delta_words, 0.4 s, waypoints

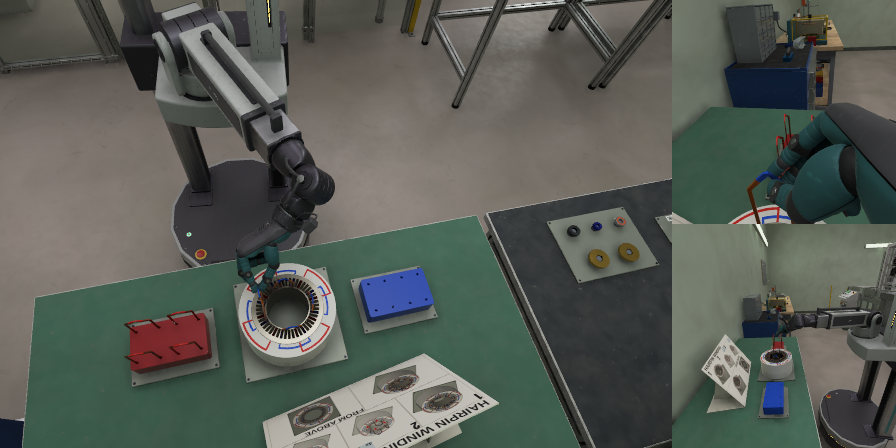R -96 820 297, 3 73 -68, -99 -6 -11, 0, tips 15 41 121, 23 54 121, 6 52 123, -8 29 71, -16 30 62. Base. Camera 1081, 6 88 47, 100 -7 0

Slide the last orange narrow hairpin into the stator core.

R right 1 down 53 away 1t502517492i499493497m499492496r500500498l501500501 B500500500
